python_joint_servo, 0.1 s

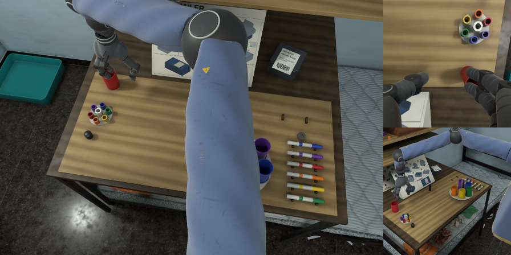R joints 97 4 -112 63 -74 15 73, 919 64 930, -1 0 -100, 23 97 0, 67, tips 0 -45 177, 15 44 178, -15 44 178. Torso joints 739. Base. Camera 268 -207 1797, 44 1 -90, 0 -100 -1
arm.servo_j([1.685, 0.076, -1.949, 1.106, -1.291, 0.269, 1.275])
arm.gripper.move(0.067)
arm.move_thumb(0.000, -0.045, 0.177)
arm.move_index(0.015, 0.044, 0.178)
arm.move_middle(-0.015, 0.044, 0.178)
torso.move(0.739)
base.move(0.000, 0.000, 0.000)

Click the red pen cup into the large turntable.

arm.servo_j([1.691, -0.034, -2.020, 0.947, -1.258, 0.348, 1.320])
arm.move_thumb(0.000, -0.046, 0.177)
arm.move_middle(-0.015, 0.045, 0.178)
